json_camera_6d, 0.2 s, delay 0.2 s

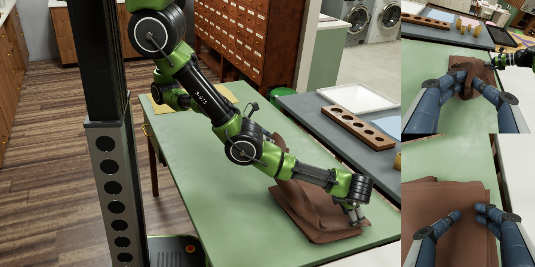R 502 276 1145, 36 71 60, 26 54 -80, 24, tips 0 -21 145, 12 20 147, -12 20 146. L 235 23 1151, 83 44 34, 19 36 -91, 4, tips 0 11 143, 12 -9 144, -12 -11 145. Base. Camera 1687, 0 -85 -52
{"right": {"position": [0.502, 0.276, 1.145], "rotation": [0.893, -0.451, -0.008, 0.265, 0.538, -0.800], "gripper": 0.024, "thumb": [0.000, -0.021, 0.145], "index": [0.012, 0.020, 0.147], "middle": [-0.012, 0.020, 0.146]}, "left": {"position": [0.235, 0.023, 1.151], "rotation": [0.524, -0.825, -0.214, 0.190, 0.359, -0.914], "gripper": 0.004, "thumb": [0.000, 0.011, 0.143], "index": [0.012, -0.009, 0.144], "middle": [-0.012, -0.011, 0.145]}, "base": [0.000, 0.000, 0.000]}

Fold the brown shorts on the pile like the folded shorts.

{"right": {"position": [0.502, 0.280, 1.148], "rotation": [0.893, -0.451, -0.009, 0.267, 0.544, -0.796], "gripper": 0.028, "thumb": [0.000, -0.021, 0.146], "index": [0.012, 0.020, 0.147], "middle": [-0.012, 0.029, 0.150]}, "left": {"position": [0.207, 0.031, 1.145], "rotation": [0.525, -0.820, -0.228, 0.200, 0.380, -0.903], "gripper": 0.000, "thumb": [0.000, -0.004, 0.135], "index": [0.012, 0.002, 0.140], "middle": [-0.012, 0.002, 0.139]}, "base": [0.000, 0.000, 0.000]}
